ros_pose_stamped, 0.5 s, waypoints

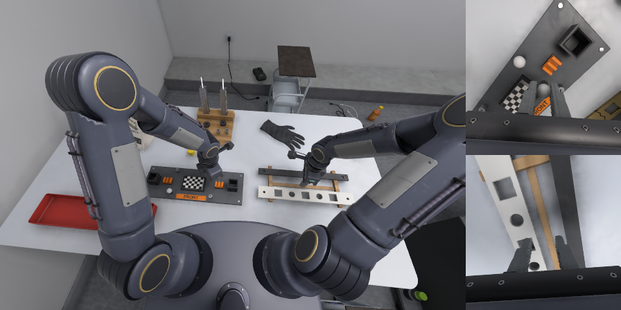R 361 -288 88, 0 0 -100, 97 -26 0, 36. L 366 83 107, 0 0 -100, -86 -50 0, 19. Base. Head 0 58. Camera 42 -1 786, 53 0 -85, 0 -100 0
right_pose: {position: {x: 0.3607, y: -0.2881, z: 0.0876}, orientation: {x: 0.793, y: 0.610, z: 0.001, w: 0.000}}
right_gripper: {position: 0.0362}
left_pose: {position: {x: 0.3663, y: 0.0831, z: 0.1069}, orientation: {x: -0.867, y: 0.498, z: 0.001, w: 0.002}}
left_gripper: {position: 0.0194}
base: {forward: 0.0000, left: 0.0000, turn_left: 0.000}
head: {pan: 0.002, tilt: 1.011}

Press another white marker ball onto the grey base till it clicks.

right_pose: {position: {x: 0.3609, y: -0.2882, z: 0.0875}, orientation: {x: 0.793, y: 0.610, z: 0.001, w: 0.001}}
left_pose: {position: {x: 0.3096, y: 0.0926, z: 0.0745}, orientation: {x: -0.867, y: 0.498, z: 0.004, w: 0.001}}
left_gripper: {position: 0.0094}
head: {pan: 0.002, tilt: 1.009}
